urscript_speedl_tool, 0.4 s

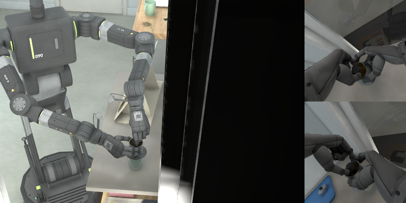R -40 1180 1274, 86 34 38, 40 0 -92, 52, tips 15 14 124, 24 80 125, 7 82 125, -10 43 56, -22 42 51. L -40 1151 1273, 0 100 2, -24 -2 97, 12, tips 16 -28 123, 15 -64 125, 7 -45 70, -10 -42 62, -22 -40 56. Base. Camera 1311, 2 60 80, 100 -3 0

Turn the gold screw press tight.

speedl(in_tool([0.000, 0.000, 0.000, 0.00, 0.00, 0.00]), a=5) # right
rq_move(155) # right
set_thumb([0.000, 0.000, 0.000]) # right
set_index([0.000, 0.000, 0.000]) # right
set_middle([0.000, 0.000, 0.000]) # right
set_ring([0.000, 0.000, 0.000]) # right
set_little([0.000, 0.000, 0.000]) # right
speedl(in_tool([0.000, 0.000, 0.000, 0.00, 0.00, 0.00]), a=5) # left
rq_move(255) # left
set_thumb([-0.008, -0.020, -0.005]) # left
set_index([0.007, 0.024, -0.009]) # left
set_middle([0.000, 0.000, 0.000]) # left
set_ring([0.000, 0.000, 0.000]) # left
set_little([0.000, 0.000, 0.000]) # left
set_base([0.000, 0.000, 0.000])
